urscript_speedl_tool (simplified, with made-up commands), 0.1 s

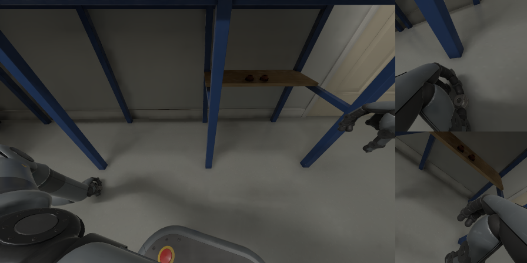R 444 255 263, 0 100 0, 9 0 100, 62, tips 17 7 124, 27 86 125, 6 86 125, -13 40 67. L -575 770 349, 21 97 10, 57 -4 -82, 11, tips 16 -26 107, 26 -64 109, 6 -44 68, -13 -40 60. Base. Head 15 42. Camera 769, 0 67 74, 100 0 0

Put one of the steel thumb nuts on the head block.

right: speedl(in_tool([0.000, 0.000, 0.000, 0.00, 0.00, 0.00]), a=5)
right: rq_move(89)
right: set_thumb([0.000, 0.000, 0.000])
right: set_index([0.000, 0.000, 0.000])
right: set_middle([0.000, 0.000, 0.000])
right: set_ring([0.000, 0.000, 0.000])
left: speedl(in_tool([0.007, 0.002, -0.030, 0.00, 0.00, 0.00]), a=5)
left: rq_move(255)
left: set_thumb([0.000, 0.000, 0.000])
left: set_index([0.000, 0.000, 0.000])
left: set_middle([0.000, 0.000, -0.014])
left: set_ring([0.000, -0.005, -0.009])
set_base([0.000, 0.000, 0.00])
set_head([0.00, 0.00])
